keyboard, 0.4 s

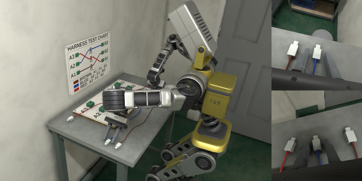R 206 728 1383, 33 70 63, 88 0 -47, 36. L -86 729 827, -33 71 -62, -88 0 47, 36. Base. Camera 746, 3 48 88, 100 -6 0

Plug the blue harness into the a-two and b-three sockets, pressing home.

R> s1 x36 L> q1 x36
